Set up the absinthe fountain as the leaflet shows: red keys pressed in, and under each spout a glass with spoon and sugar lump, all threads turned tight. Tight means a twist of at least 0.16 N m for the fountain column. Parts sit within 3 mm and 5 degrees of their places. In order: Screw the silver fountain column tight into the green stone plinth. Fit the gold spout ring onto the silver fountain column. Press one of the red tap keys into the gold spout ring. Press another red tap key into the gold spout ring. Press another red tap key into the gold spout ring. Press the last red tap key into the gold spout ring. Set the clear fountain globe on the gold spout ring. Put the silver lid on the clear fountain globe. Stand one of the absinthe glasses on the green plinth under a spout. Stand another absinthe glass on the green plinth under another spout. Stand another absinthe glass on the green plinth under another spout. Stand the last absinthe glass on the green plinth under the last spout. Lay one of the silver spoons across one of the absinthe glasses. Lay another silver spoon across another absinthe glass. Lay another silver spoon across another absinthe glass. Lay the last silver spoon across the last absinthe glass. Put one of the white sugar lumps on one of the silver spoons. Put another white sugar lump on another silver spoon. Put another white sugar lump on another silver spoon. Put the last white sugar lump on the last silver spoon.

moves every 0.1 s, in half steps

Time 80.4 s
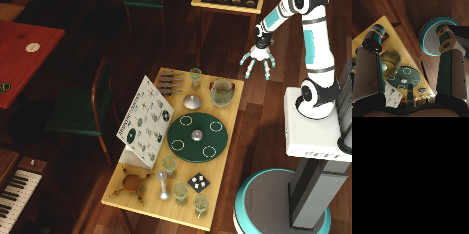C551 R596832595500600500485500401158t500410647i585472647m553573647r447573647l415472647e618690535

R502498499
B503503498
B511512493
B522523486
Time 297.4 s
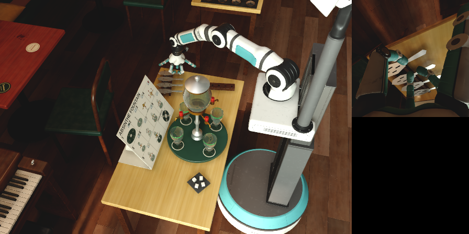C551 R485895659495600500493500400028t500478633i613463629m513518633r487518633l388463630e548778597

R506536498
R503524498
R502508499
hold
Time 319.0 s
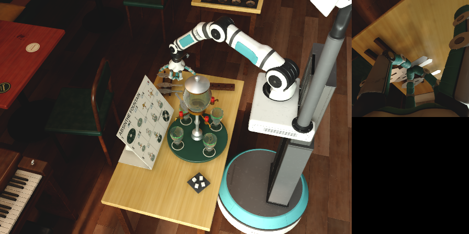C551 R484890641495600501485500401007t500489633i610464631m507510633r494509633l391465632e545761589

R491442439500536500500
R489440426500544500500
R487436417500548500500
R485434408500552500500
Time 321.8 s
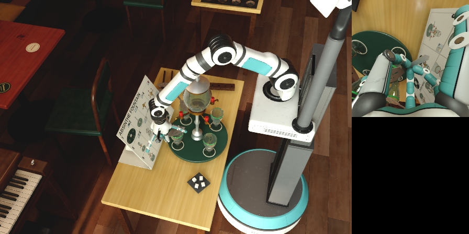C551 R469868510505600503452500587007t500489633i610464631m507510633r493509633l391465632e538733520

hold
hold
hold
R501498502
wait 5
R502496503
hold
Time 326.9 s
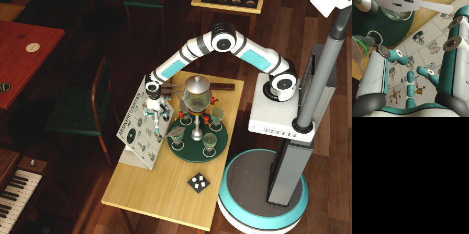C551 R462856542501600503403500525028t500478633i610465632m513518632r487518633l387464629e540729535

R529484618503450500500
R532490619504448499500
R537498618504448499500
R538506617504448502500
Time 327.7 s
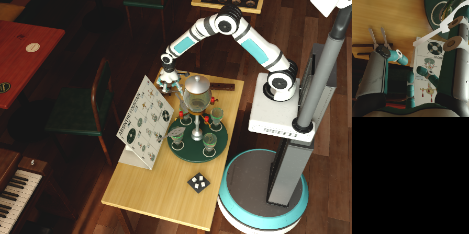C551 R477860592495600505416498446028t500478633i610465632m513518632r487518633l387464629e547726558

R525536599503442500500
R519538594502444499500
R515540592502442499500
R512542589502442499500
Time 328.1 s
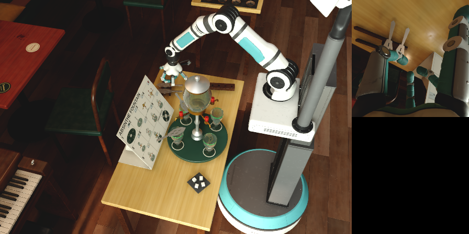C551 R480869613494600503447499415028t500478633i610465632m513518632r487518633l387464629e547735571

R511544587502442499500
R511546584502444499500
R508552574502450499500
R505556559502460499500
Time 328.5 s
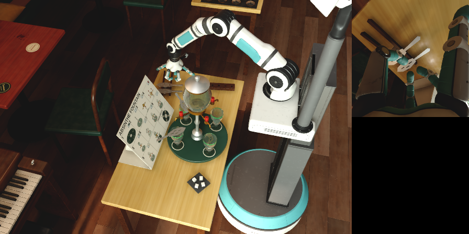C551 R482881631495600500485500401028t500478633i610465632m513518632r487518633l387464629e545748582

R502552536500474500500
R501540517501488502500
R501520504
R502504499
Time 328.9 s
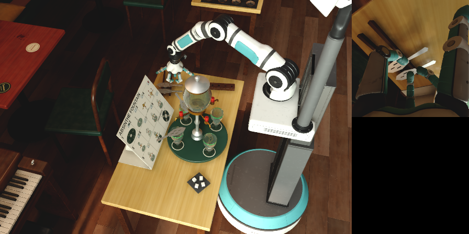C551 R482888635495600500493500400028t500478633i610465632m513518632r487518633l387464629e544757586

hold
hold
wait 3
R500498497
hold
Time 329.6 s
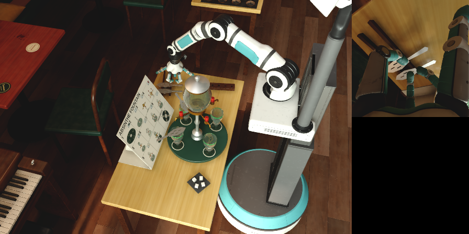C551 R482888634494600500493500400028t500478633i610465632m513518632r487518633l387464629e544757586

hold
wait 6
R508514494
R514532489500498500500
R514542489
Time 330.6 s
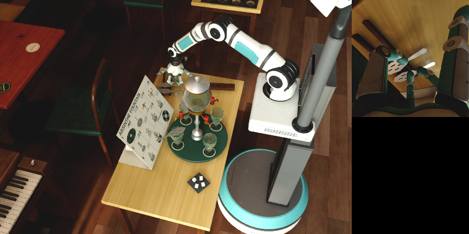C551 R483892633495600500494500400028t500478633i610465632m513518632r487518633l387464629e544759586

R510542493500500500500
R506538495
R503530498
R502516499
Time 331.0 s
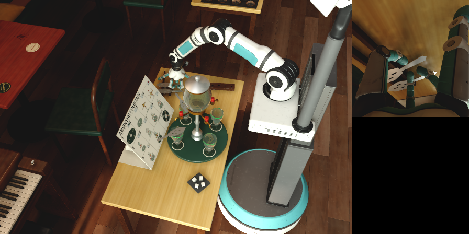C551 R484900632495600500494500400028t500478633i610465632m513518632r487518633l387464629e543764587

hold
hold
hold
Rt500504500i503499497m498497500r503497499
Rt500505500m497496500r503495499
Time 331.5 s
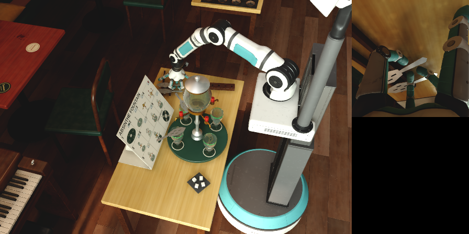C551 R484901632495600500494500400025t500480633i610465632m513517632r488517633l387464629e542765587

Rt500505500
Rt500505500m497496500r503496500
Rt500505500m497496500r503496500
Rt500505500m497496500
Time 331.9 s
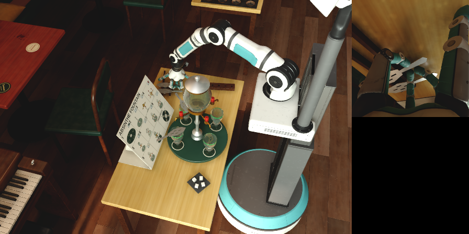C551 R484901632495600500494500400013t500486633i610465632m509513633r491512633l387464629e542765587

Rt500505500m497496500r503496500
Rt500501500m500499500r503496500
Rt500501499m500499499r500500499
Rt500503498i502499498m499498498r501499498l501500501
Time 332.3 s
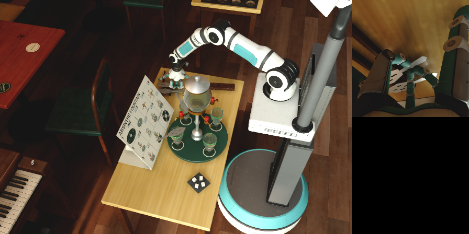C551 R484901632495600500494500400010t500487633i610465632m508511633r493510633l387464629e542765587

Rt500504496i499500500m498497497r501498497l503501503
Rt500504497i498500502l505501504
Ri497501502m498497498l505502504
Ri498500501l504501503
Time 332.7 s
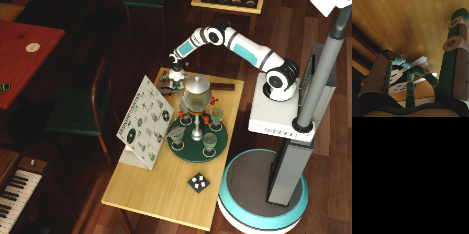C551 R484901632495600500494500400008t500489632i607465635m508511632r493510632l393465634e542765587

Rl505502504
Ri495501503l506502505
Ri494502504l506502504
Ri502500498l498499498
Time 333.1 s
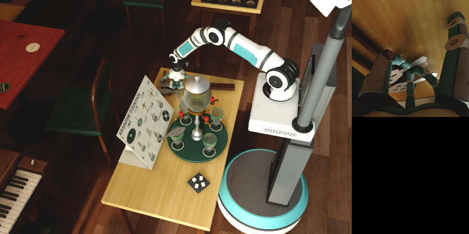C551 R484901632495600500494500400008t500489632i602467638m508511632r493510632l399467638e542765587

Ri503500498l498499498
Rl498499498
Ri503499497l498500498
hold
Ri502499498l497499497
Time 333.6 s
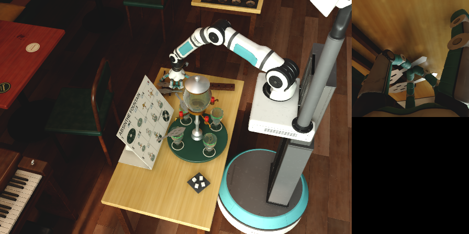C551 R484901632495600500494500400008t500489632i606466634m508511632r493510632l395466635e542765587

Ri504498497l496499497
hold
hold
hold
R500478497500502500500
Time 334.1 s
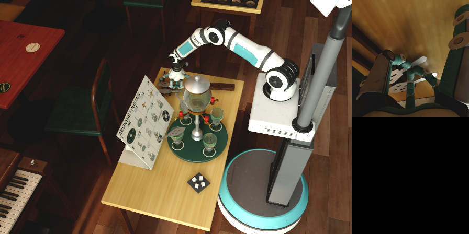C551 R484901632495600500493500400008t500489632i610464631m508511632r493510632l391465632e542765587

R500456493500504500500
R496442488500506500500
R495438481500510500500
R493434475500514500500
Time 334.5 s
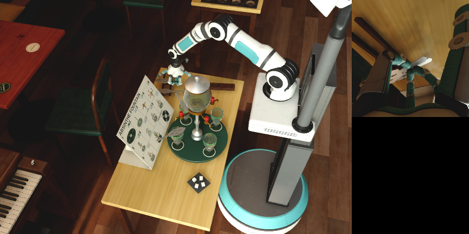C551 R483888629495600501487500401008t500489632i610464631m508511632r493510632l391465632e544756585

R493432470500516500500
R489430466500518500500
R487426460500522500500
R485420454500524500500
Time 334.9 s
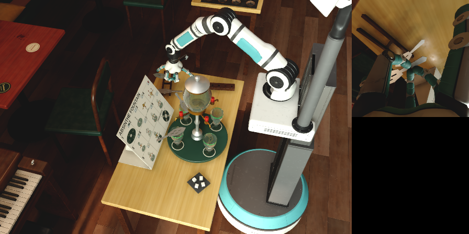C551 R480873621495600502472500404008t500489632i610464631m508511632r493510632l391465632e545743578

R483416448499526498500
R482412441499528498500
R480410435500530500500
R477410430500530500500
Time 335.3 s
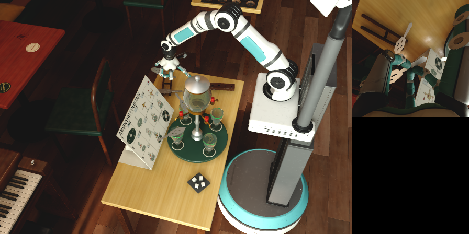C551 R476854608496600503452501413008t500489632i610464631m508511632r493510632l391465632e549730568

R475410424498530501500
R474414417498528501500
R473418412500526500500
R473428402499524498500
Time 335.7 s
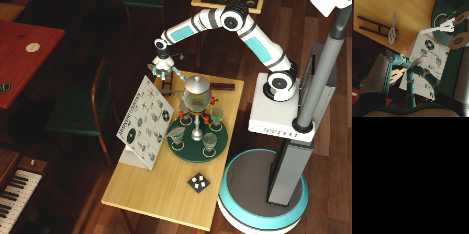C551 R470835589496600504434500425008t500489632i610464631m508511632r493510632l391465632e553720556

R473438395499522498500
R472452391500520500500
R474464387498516501500i502500498l498499498
R477476384498510501500
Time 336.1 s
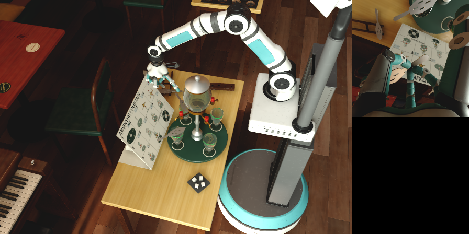C551 R463826564497600504424500434007t500489632i611464630m507510632r493510632l391465632e554716545

R482486381498508501500
R488496378498506501500l498499498
R496504380
R509512380
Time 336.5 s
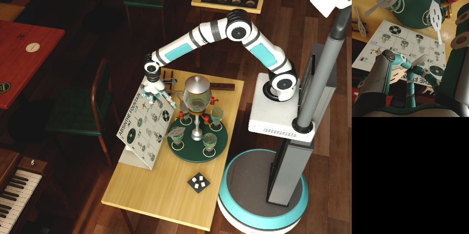C551 R461826540496600504422500437007t500489632i612464629m507510632r493510632l389464630e554715534

R519518380
R530524384
R539530390499496498500
R549536395
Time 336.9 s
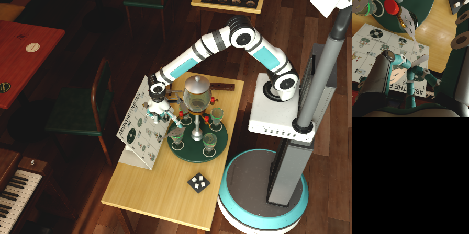C551 R468833511497600504423501436007t500489632i612464629m507510632r493510632l388464629e555715524

R558540401498496501500
R568542408
R576546415
R583550424
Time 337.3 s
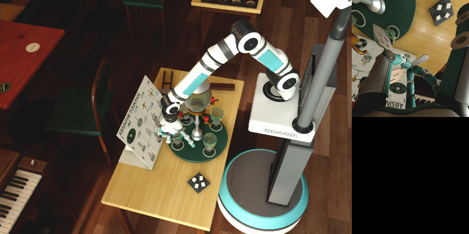C551 R483843490496600504424500435007t500489632i612464629m507510632r493510632l388464629e558714515

R590550434
R599548445499502498500
R606548457499504498500
R612544473500508500500
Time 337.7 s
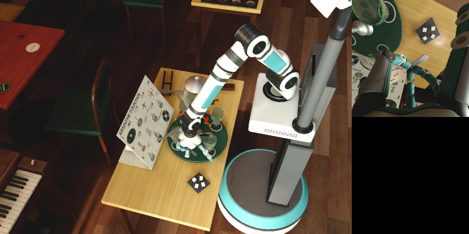C551 R502853480497600504423500436007t500489632i612464629m507510632r493510632l388464629e563713508

R616540487498512501500
R618534506497514500500
R615530523499516498500
R601530537500516500500
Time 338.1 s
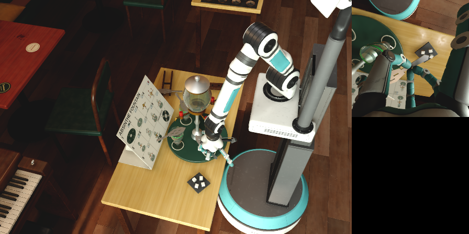C551 R530863481497600504416500446007t500489632i612464629m507510632r493510632l388464629e570710505

R577530545500514500500
R539526545499510498500
R507518540
R498510524
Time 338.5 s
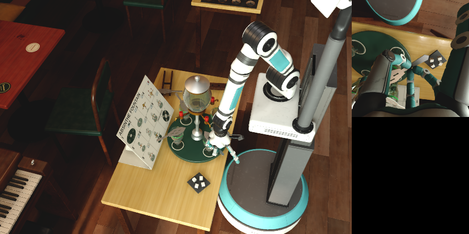C551 R537868490497600504413500451007t500489632i612464629m507510632r493510632l388464629e569710507

R500502510502500499500
hold
hold
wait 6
R502500503
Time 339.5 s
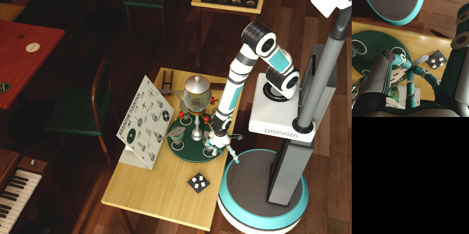C551 R537868490498600505413500451007t500489632i612464629m507510632r493510632l388464629e569710507

hold
R501498502
hold
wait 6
R498502504500504500500
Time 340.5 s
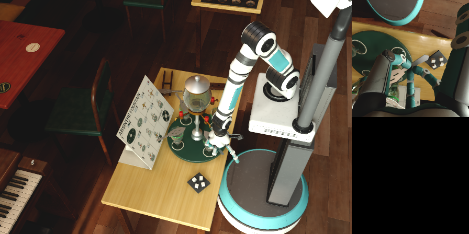C551 R537868490498600505413500451007t500489632i612464629m507510632r493510632l388464629e568710507

R495506506500506500500
R496508505
R500508503
R501506502
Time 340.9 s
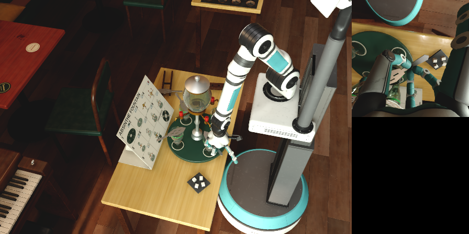C551 R536870491498600505411501454007t500489632i612464629m507510632r493510632l388464629e566711506

hold
R502498503
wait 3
Rt500501499m499499499r501499499
Rt500501500m500499500r501500500
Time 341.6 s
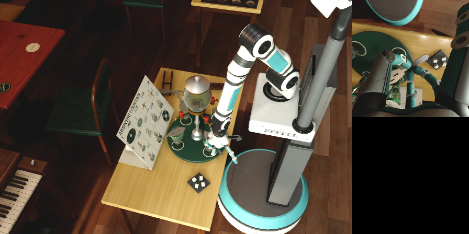C551 R536870491498600505411500453007t500489632i612464629m507510632r493510632l388464629e566712506

Rt500499500m500501500r500501500
Rm501501500r499501500
Rt500498500m501502500r499501500
Rt500498500m501502500r499502500
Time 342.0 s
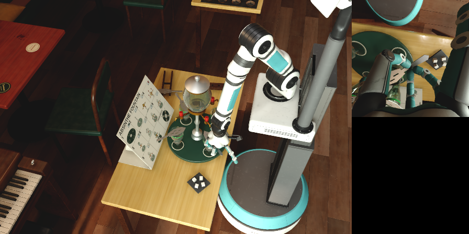C551 R536870491498600505411500453010t500488632i612464629m508511632r492511632l388464629e566712506

Rt500494500m503504500r497504500
Rt500491500m505506500r495507500l499500500
hold
hold
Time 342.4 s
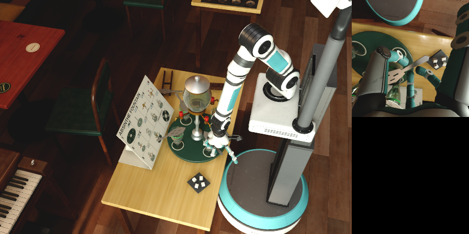C551 R536870491498600505411500453025t500479632i612464629m512517632r488517632l387463629e566712506

hold
Ri500500501
hold
Rt500500501i500500501
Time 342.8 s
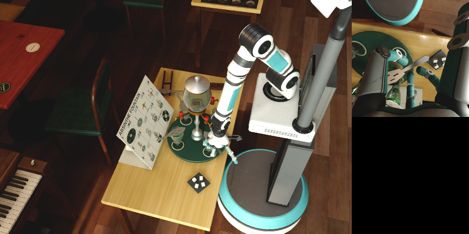C551 R536870491498600505411500453027t500478632i613463629m513518632r487518632l387464629e566712506

hold
hold
R505482494i501500499
R509464486
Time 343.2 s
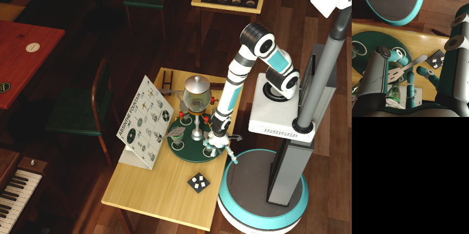C551 R536868490498600505411500453027t500478633i612464630m513518632r487518632l387464629e567711506

R514458485501504502500
R514454489501508502500i502499498
R512434499501514502500
R507412510503522500500
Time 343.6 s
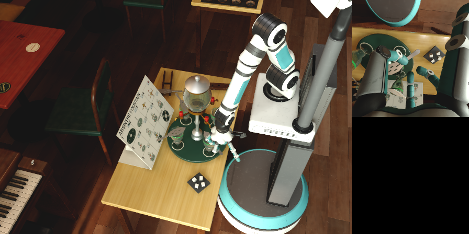C551 R539855488497600506408500461027t500478633i613464629m513518632r487518632l387464629e578704511

R504394522503528500500i500500499
R502384529506532501500
R498382534506534501500
R492382536506534501500
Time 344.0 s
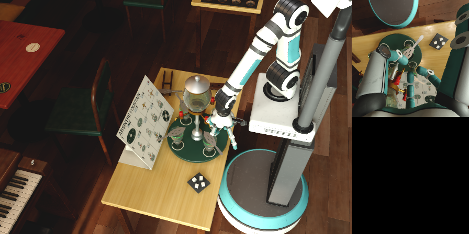C551 R539830494498600509401499484027t500478633i612464629m513518632r487518632l387464629e599697526

R486384541504532499500i501500500
R482384546504532499500i500500501
R477388550504530499500i500500501
R473390553504530499500
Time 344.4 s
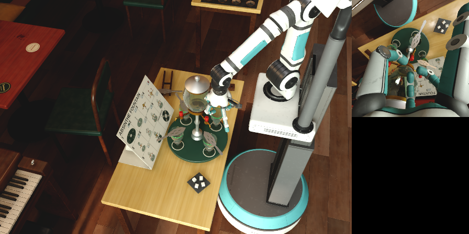C551 R535805504501599512400500508027t500478633i613464629m513518632r487518632l387464629e615696535

R468394560504530499500
R464398568503530500500
R461410577502532499500
R458424590502536499500
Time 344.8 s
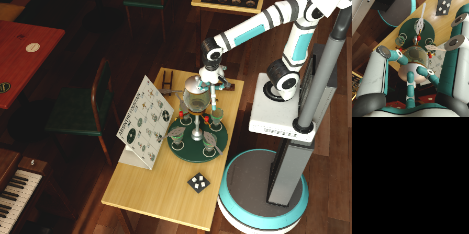C551 R527784519504599512405500531027t500478633i612464630m513518632r487518632l387464629e620696536

R455444602501536502500
R453466611500536503500
R455490617500536503500
R455512619500534500500
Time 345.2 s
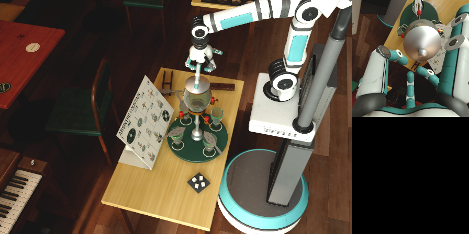C551 R517778543506599509417500556027t500478633i612464630m513518632r487518632l387464629e615696532

R458530617500532500500
R461546615498530501500
R465560609498528501500
R467570605500528500500
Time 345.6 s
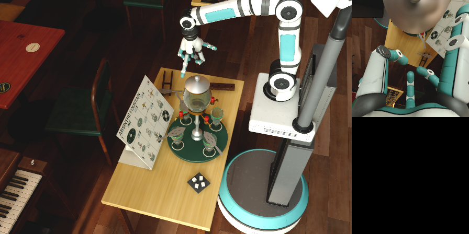C551 R509789567508600505432502573027t500478633i612464630m513518632r487518632l387464629e600696535

R471576600500526500500
R471580597498524501500
R473582596498522501500
R476584594498522501500
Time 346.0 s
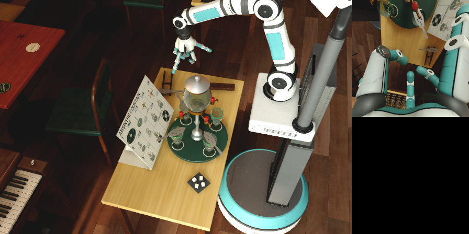C551 R503806587509600502446504584027t500478633i612464630m513518632r487518632l387464629e583701545

R477586593500524503500
R477586593500524503500
R479588591500522503500
R481588590500522503500
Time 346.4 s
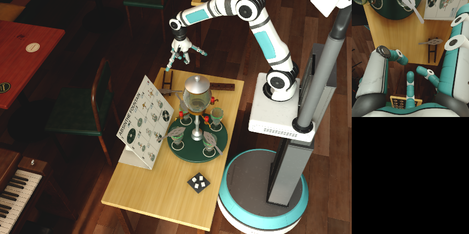C551 R497824607508600499462504592027t500478633i612464630m513518632r487518632l387464629e568710558

R482590589499520506500
R484590588500520507500
R485590589502522506500
R487592588502522506500
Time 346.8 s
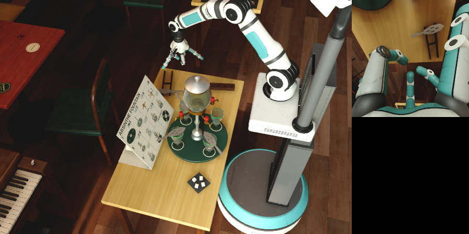C551 R493843626505600497478504597027t500478633i612464630m513518632r487518632l387464629e558724572

R485594586502520506500
R485592586503520508500
R487592585503522508500
R490590583504522509500
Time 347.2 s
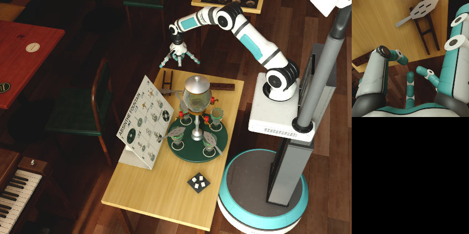C551 R490863645500600498494502600027t500478633i612464630m513518632r487518632l387464629e552742586

R490584576504518509500
R491574564503516508500
R493558548504512505500
R498540534502508503500
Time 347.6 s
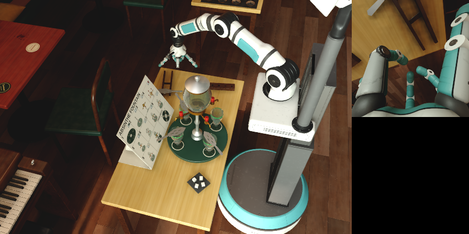C551 R487877658496600499504501600027t500478633i612464630m513518632r487518632l387464629e551760594

R498520517502504503500
R501506504
hold
hold
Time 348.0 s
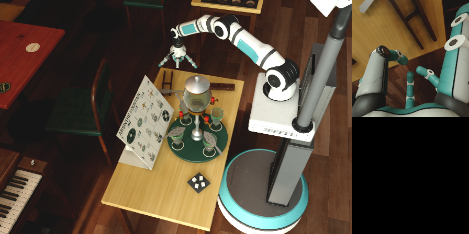C551 R487879660495600500505500600027t500478633i612464630m513518632r487518632l387464629e551763596

hold
hold
R500498497
hold
R502496496
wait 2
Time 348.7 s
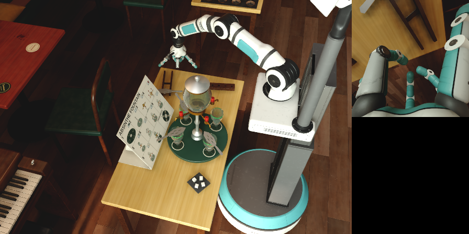C551 R487879659495600500505500600027t500478633i612464630m513518632r487518632l387464629e551763595

hold
B499504500
B497513500
B493527499
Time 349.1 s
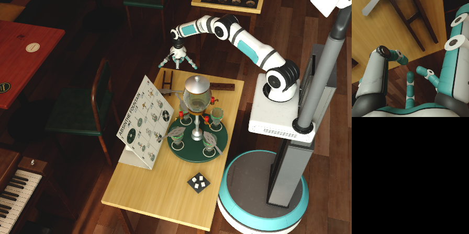C551 R487879656495600500506500600027t500478633i612464630m513518632r487518632l387464629e550763593

B490540499
B488548500
B487551500
B487550499
